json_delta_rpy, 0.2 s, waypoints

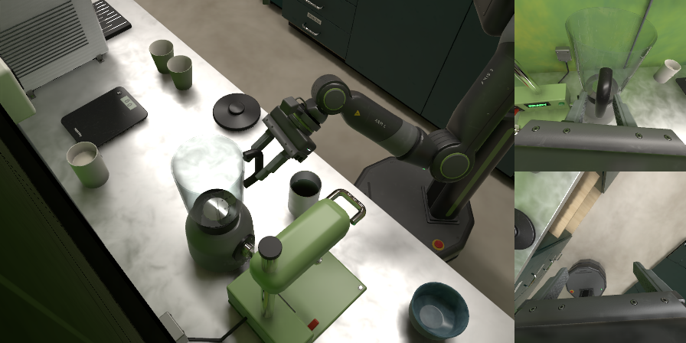R 642 -234 238, 0 0 -100, 0 -100 0, 110. L 632 448 284, 68 45 -58, 56 -83 0, 43. Camera 593 963 1034, 4 -55 -83, -100 -6 -1

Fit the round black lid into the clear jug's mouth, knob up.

{"right": {"position": {"x": -0.8, "y": 0.1, "z": 0.6}, "rotation": {"roll": 0.1, "pitch": -0.1, "yaw": 0.0}}, "left": {"position": {"x": -33.2, "y": -25.6, "z": 21.0}, "rotation": {"roll": -0.2, "pitch": 0.2, "yaw": -0.1}, "grip": 0.67}}
